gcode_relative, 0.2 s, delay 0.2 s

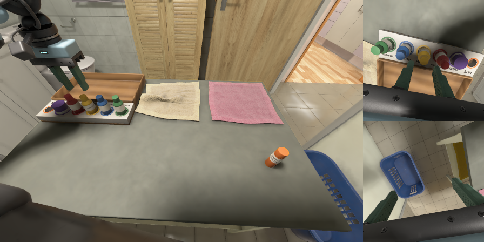R 420 -514 216, 0 0 -100, 0 100 0, 110. L 506 395 135, 0 0 -100, -15 99 0, 38. Base. Head 11 49. Camera 224 15 375, 65 13 -75, 20 -98 0

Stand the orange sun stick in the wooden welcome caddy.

M100 (base) 3.1 -9.6 0.2
